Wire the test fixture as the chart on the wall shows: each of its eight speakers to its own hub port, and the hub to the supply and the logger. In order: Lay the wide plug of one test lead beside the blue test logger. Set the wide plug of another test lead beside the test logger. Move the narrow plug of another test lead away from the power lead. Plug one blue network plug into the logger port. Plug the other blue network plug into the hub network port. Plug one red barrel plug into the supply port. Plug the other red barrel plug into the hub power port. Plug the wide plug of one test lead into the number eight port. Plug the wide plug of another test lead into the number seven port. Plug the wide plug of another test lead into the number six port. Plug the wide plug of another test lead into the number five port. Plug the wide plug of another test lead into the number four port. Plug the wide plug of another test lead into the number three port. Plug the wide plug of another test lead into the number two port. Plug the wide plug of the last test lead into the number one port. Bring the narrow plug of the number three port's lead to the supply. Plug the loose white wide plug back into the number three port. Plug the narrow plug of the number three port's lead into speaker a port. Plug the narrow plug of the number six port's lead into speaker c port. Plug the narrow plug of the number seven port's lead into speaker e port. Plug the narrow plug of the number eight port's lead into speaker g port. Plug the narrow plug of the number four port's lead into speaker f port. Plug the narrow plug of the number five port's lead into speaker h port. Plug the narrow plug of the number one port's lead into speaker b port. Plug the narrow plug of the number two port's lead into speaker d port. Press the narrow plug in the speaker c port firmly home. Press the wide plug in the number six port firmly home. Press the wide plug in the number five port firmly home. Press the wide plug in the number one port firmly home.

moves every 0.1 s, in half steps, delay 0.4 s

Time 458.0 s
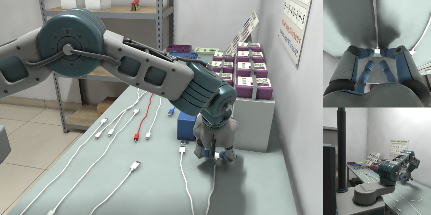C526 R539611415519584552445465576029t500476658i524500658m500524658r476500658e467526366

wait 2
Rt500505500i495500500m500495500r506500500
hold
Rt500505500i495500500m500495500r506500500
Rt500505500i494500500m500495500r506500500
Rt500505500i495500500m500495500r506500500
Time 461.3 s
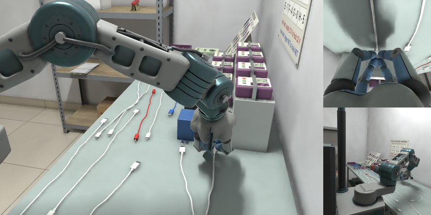C526 R537606415518584552446465576008t500484658i517500658m500511658r491500658e465520365

R488520501
R496520500
R501516498
R501510498
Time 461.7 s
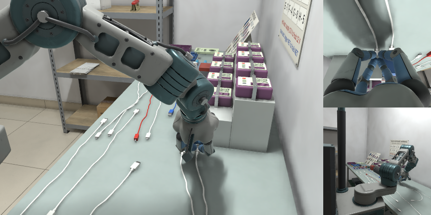C526 R525608415515584553448461576008t500484658i517500658m500511658r491500658e460514364

R500506500
hold
Ri491500497m500493497
Rt500507498i490500496m500492496r508500496
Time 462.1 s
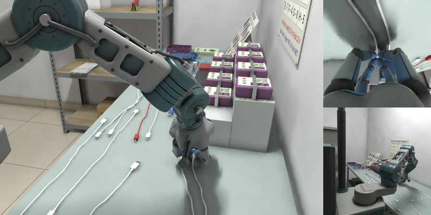C526 R524612415515584553448461576008t500484658i517500658m500511658r491500658e461515364

Rt500507497i489500495m500491495r510500495
Rt500497499i502500500
Rt500497499m500491495
Rr509500495
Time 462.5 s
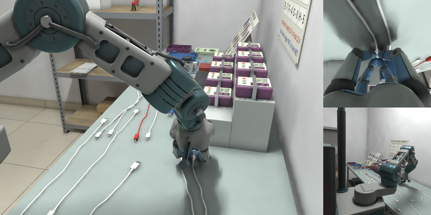C526 R524612415515584553448461576008t500484658i517500658m500511658r491500658e461516364

Rt500497499i502500500
Rt500497499i502500500
Rt500497499i502500500
Rt500495501i502500500
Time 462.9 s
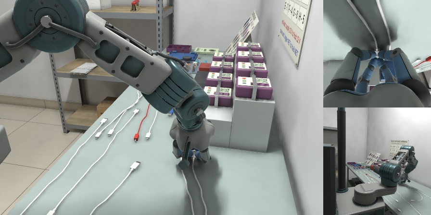C526 R524612415515584553448461576010t500482657i517500658m500511657r491500658e461516364

Rt500494502i502500500
Ri502500500
Ri502500500
Ri503500500
Ri503500500
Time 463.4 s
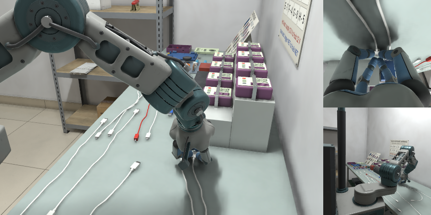C526 R524612415515584553448461576014t500478656i518500657m500511657r491500658e461516364

Ri503500500
Rt500503499m500508499r493500499
R500496500t500503500m500513500r485500500
R500492500t500503500
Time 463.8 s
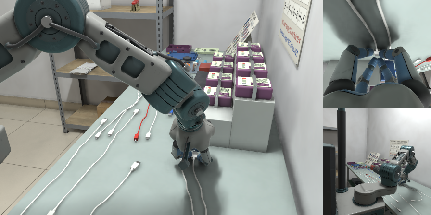C526 R524612415515584553448461576018t500473658i521500657m500511657r491500658e461516364

R500488500
R500482500497500501500r497500500
R500470500494500504500
R499460502489500503500
